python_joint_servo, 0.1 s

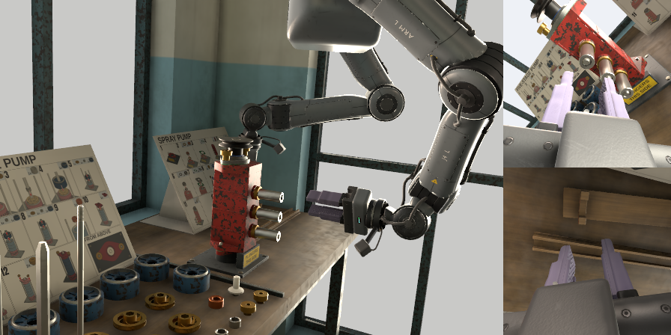R joints -42 6 3 127 -16 -81 13, 201 -273 134, 6 -7 -100, 7 -99 7, 33. L joints -55 11 -50 78 46 64 -53, 3 30 184, 95 -32 0, -16 -47 -87, 33. Torso joints 596. Base. Camera 24 1089 452, 11 -98 -18, -99 -13 7
right.servo_j([-0.740, 0.098, 0.058, 2.215, -0.276, -1.415, 0.223])
right.gripper.move(0.033)
left.servo_j([-0.959, 0.193, -0.877, 1.368, 0.804, 1.124, -0.927])
left.gripper.move(0.033)
torso.move(0.596)
base.move(0.000, 0.000, 0.000)

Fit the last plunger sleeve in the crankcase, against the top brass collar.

finish()
